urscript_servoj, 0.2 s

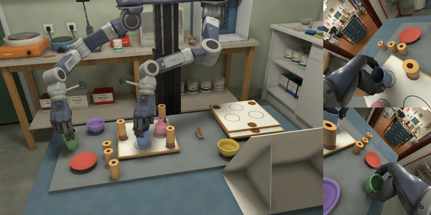R joints 88 64 -88 71 85 -51 -35, 471 -521 80, 0 -1 -100, 99 16 0, 50, tips 14 13 125, 24 77 126, 6 78 126, -10 41 66, -21 39 60. L joints -27 68 -72 42 32 -61 56, 543 -234 101, 0 0 -100, -94 34 0, 53, tips 15 -12 124, 24 -80 126, 6 -80 125, -10 -42 56, -22 -42 51. Torso joints 644. Base. Camera 1366 -284 649, -86 14 -48, 18 98 -3
servoj([1.5439, 1.1235, -1.5322, 1.2321, 1.4791, -0.8897, -0.6026]) # right
rq_move(123) # right
set_thumb([0.014, 0.013, 0.125]) # right
set_index([0.024, 0.077, 0.126]) # right
set_middle([0.006, 0.078, 0.126]) # right
set_ring([-0.010, 0.041, 0.066]) # right
set_little([-0.021, 0.039, 0.060]) # right
servoj([-0.4638, 1.1837, -1.2532, 0.7389, 0.5563, -1.0659, 0.9730]) # left
rq_move(114) # left
set_thumb([0.015, -0.012, 0.124]) # left
set_index([0.024, -0.080, 0.126]) # left
set_middle([0.006, -0.080, 0.125]) # left
set_ring([-0.010, -0.042, 0.056]) # left
set_little([-0.022, -0.042, 0.051]) # left
set_torso([0.644])
set_base([0.000, 0.000, 0.0000])

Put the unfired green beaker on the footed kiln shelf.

rq_move(162) # right
set_thumb([0.015, 0.021, 0.124]) # right
set_index([0.023, 0.074, 0.126]) # right
set_middle([0.006, 0.076, 0.125]) # right
set_ring([-0.010, 0.041, 0.064]) # right
set_little([-0.021, 0.039, 0.058]) # right
servoj([-0.4491, 1.1960, -1.2453, 0.7709, 0.5605, -1.0957, 0.9672]) # left
rq_move(78) # left
set_thumb([0.015, -0.004, 0.124]) # left
set_index([0.024, -0.089, 0.126]) # left
set_middle([0.006, -0.089, 0.125]) # left
set_ring([-0.010, -0.042, 0.059]) # left
set_little([-0.022, -0.041, 0.055]) # left
set_base([0.000, 0.000, 0.0002])
